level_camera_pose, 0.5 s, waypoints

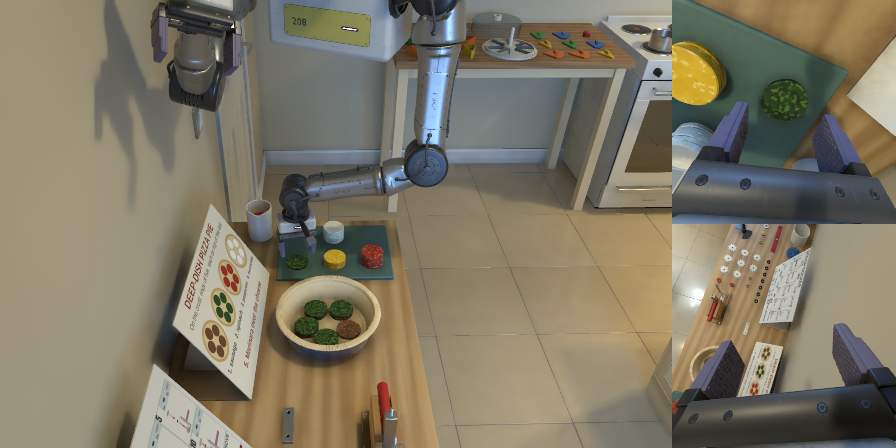R -199 317 828, 4 70 -71, -85 -35 -40, 94. L -93 978 1206, 0 100 0, -97 0 -22, 69. Base. Camera 1044, 1 60 80, 100 -1 0
R450579457504570429415465460094 L477744551500600500403500478069 B500500500

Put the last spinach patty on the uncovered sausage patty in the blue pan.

L477753551500600500403500478065
